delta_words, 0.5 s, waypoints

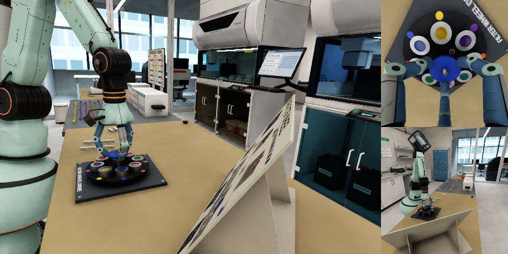R -202 254 606, 0 100 0, -58 0 82, 48, tips 0 -31 146, 27 16 146, -28 17 146. Base. Camera 328, 1 27 96, 100 -4 0

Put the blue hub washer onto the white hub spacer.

R down 4 close 15t499509497i485494495m517492494 B500500500
